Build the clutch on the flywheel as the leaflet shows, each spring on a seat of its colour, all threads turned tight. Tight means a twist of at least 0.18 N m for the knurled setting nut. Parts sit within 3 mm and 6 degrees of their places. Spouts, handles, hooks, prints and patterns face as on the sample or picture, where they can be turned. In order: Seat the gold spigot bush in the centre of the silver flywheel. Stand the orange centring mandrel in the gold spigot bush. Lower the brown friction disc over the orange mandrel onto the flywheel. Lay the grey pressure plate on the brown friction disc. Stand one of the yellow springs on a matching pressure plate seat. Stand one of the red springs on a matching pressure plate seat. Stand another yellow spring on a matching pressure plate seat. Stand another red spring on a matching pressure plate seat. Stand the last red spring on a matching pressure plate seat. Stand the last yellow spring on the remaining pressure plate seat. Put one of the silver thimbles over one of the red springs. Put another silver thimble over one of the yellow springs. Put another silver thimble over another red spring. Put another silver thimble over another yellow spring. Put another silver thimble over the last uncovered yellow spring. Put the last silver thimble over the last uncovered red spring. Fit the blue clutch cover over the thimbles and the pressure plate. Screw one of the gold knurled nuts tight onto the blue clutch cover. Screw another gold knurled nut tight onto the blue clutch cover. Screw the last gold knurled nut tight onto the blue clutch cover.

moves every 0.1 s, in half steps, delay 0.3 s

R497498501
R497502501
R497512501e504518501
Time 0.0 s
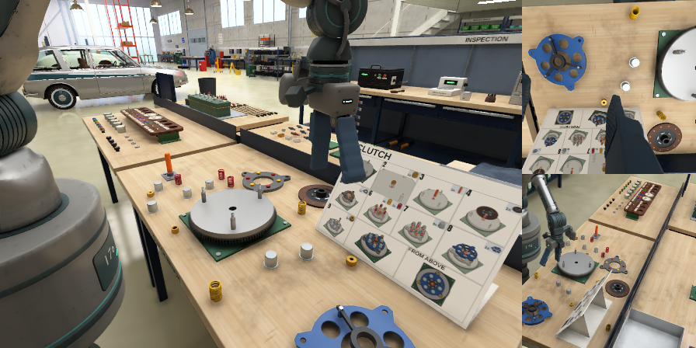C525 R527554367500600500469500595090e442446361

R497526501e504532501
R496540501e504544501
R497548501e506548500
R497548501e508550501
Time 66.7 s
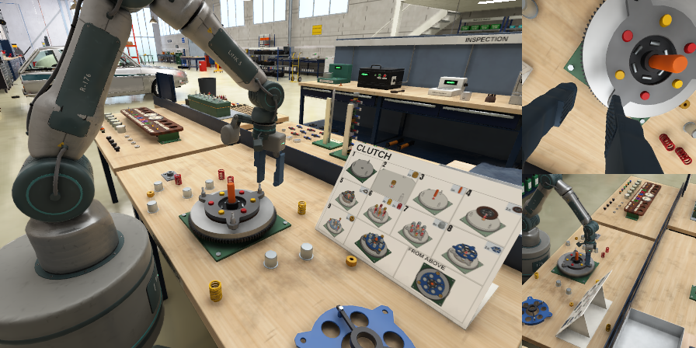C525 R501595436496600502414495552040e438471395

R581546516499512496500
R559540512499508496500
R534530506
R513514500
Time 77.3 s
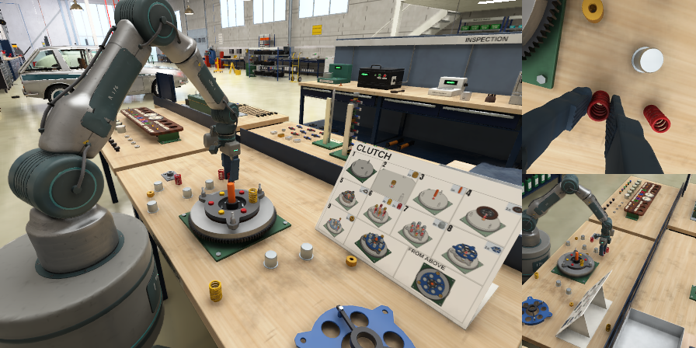C525 R467616486500600500441500581025e432486429

R528460410498506499500
R528464408498508499500
R528468408497508501500
R528474410497508501500
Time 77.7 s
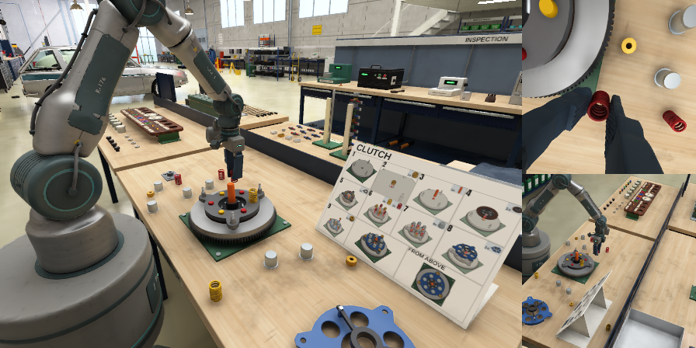C525 R472607471500600501444499583025e431477416

R526482416498506499500
R518496438498504499500
R511506464
R503508484498502499500
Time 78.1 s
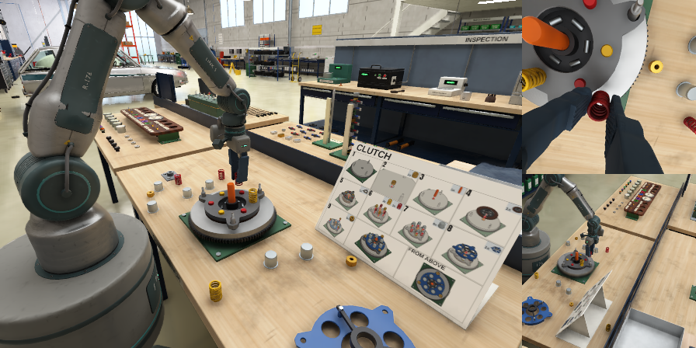C525 R478600451499600501449499586025e430471403

hold
hold
hold
R498504499
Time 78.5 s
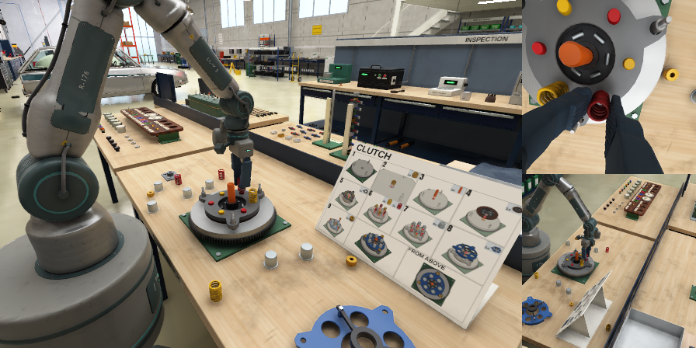C525 R480601444500600500451500587025e430470400

R499512497502500501500
R499514497
R501512498
hold
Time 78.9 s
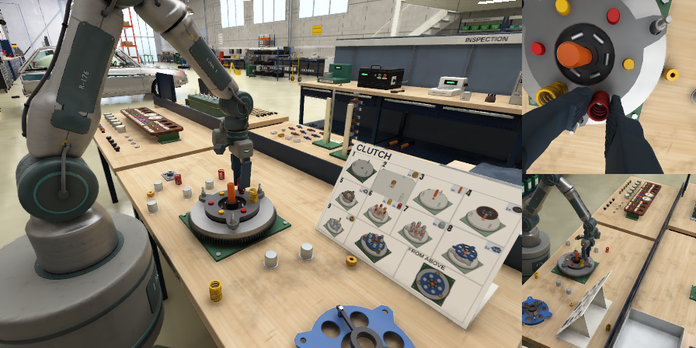C525 R480602444500600500451500587025e430470400

hold
hold
R497500497500500500510
hold
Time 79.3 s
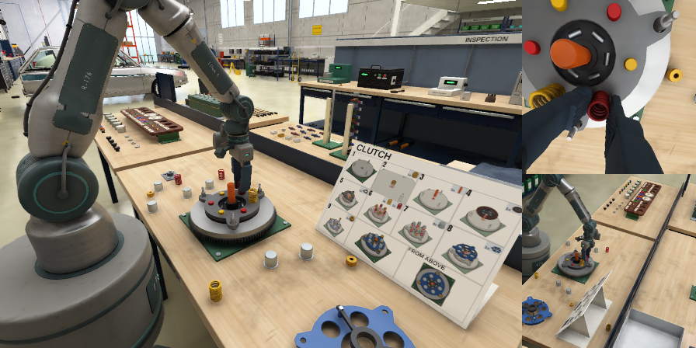C525 R481604444499600501451499587025e432471401

hold
hold
hold
hold
hold
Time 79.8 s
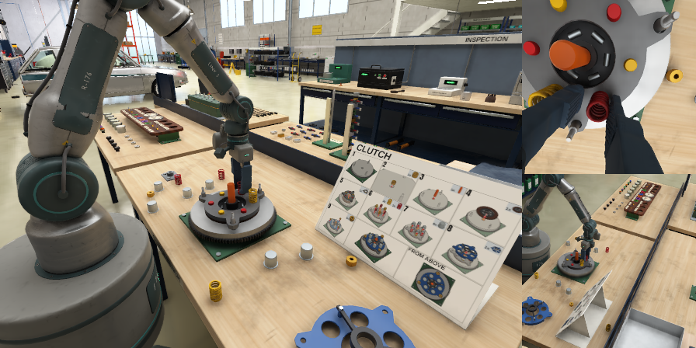C525 R480605444499600501451499587035e432471401

hold
R497496501
R497492501
R497478501
R499462497
R498434493501502498500
R498414482500506500500
R496414456500514500500
